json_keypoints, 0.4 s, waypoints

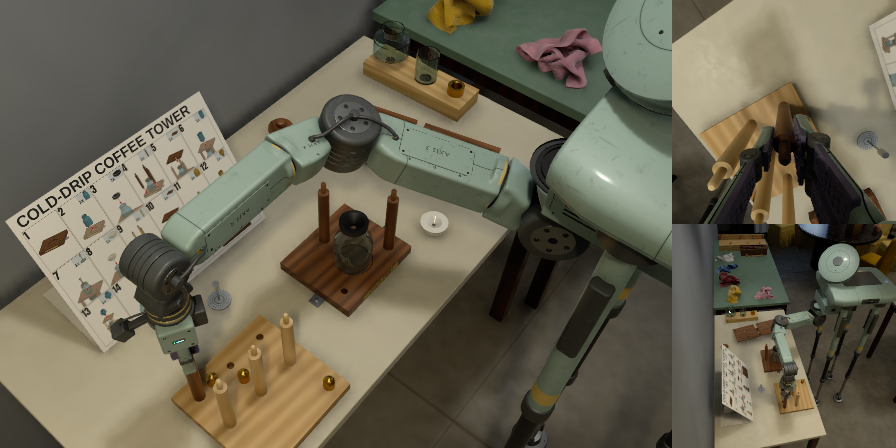R 556 521 161, 0 0 -100, 87 -49 0, 20. Base. Camera 41 770 1156, 40 -48 -78, -76 -65 0
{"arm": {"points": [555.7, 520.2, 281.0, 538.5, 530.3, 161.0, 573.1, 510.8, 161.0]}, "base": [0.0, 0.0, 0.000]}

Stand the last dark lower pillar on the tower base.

{"arm": {"points": [556.9, 514.0, 326.1, 544.3, 521.5, 206.1, 569.6, 507.2, 206.1]}, "base": [0.1, 0.0, 0.000]}
